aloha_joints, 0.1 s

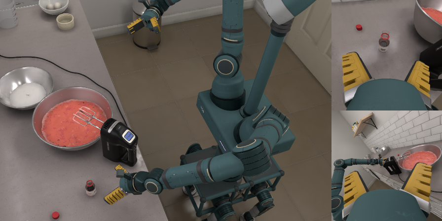R joints 41 -8 -2 125 75 79 73, 415 -311 349, 68 73 -7, 66 -65 -38, 87. L joints 31 44 30 101 101 6 23, 693 169 85, 69 -48 -54, -56 -83 1, 87. Torso joints 116. Camera 814 836 1332, -27 -58 -77, -93 36 6
[0.542, 0.765, 0.523, 1.760, 1.756, 0.110, 0.405, 1.00, 0.709, -0.144, -0.027, 2.187, 1.301, 1.375, 1.280, 1.00, 0.116]

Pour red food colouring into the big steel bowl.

[0.522, 0.787, 0.509, 1.732, 1.789, 0.106, 0.368, 1.00, 0.709, -0.146, -0.027, 2.186, 1.301, 1.376, 1.282, 1.00, 0.115]
